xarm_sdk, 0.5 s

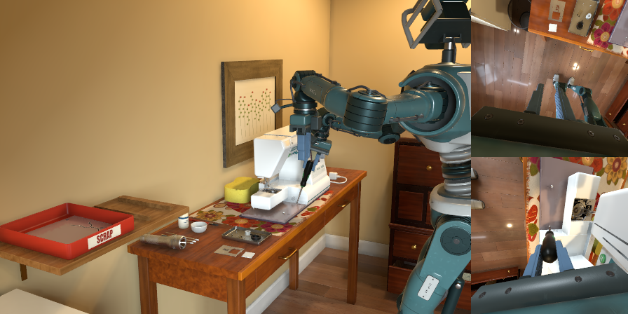R 520 -143 945, 30 -3 -95, 91 29 28, 25. L 358 328 1095, 1 0 -100, 1 -100 0, 24. Base. Camera -138 1598 1382, 48 -85 -21, -87 -49 -2
right.set_servo_cartesian([519.7, -142.8, 945.2, 163.4, 6.7, 105.6])
right.set_gripper_position(195)
left.set_servo_cartesian([358.1, 327.8, 1095.4, 179.7, -0.4, 0.4])
left.set_gripper_position(188)
base.move(0.0, 0.0, 0.0)

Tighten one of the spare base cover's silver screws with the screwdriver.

right.set_servo_cartesian([520.3, -142.9, 947.5, 162.7, 1.7, 89.9])
right.set_gripper_position(2)
left.set_servo_cartesian([358.3, 327.5, 1095.0, 179.7, -0.3, 0.4])
left.set_gripper_position(191)
base.move(0.1, 0.0, 0.0)
